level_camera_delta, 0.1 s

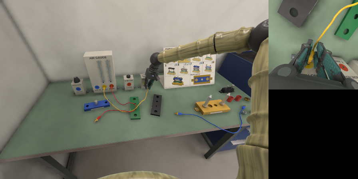R 105 549 698, -18 98 3, -97 -17 -14, 14. Base. Camera 622, 0 64 77, 100 0 0

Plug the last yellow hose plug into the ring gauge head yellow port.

R499500505500500500486 B500500500
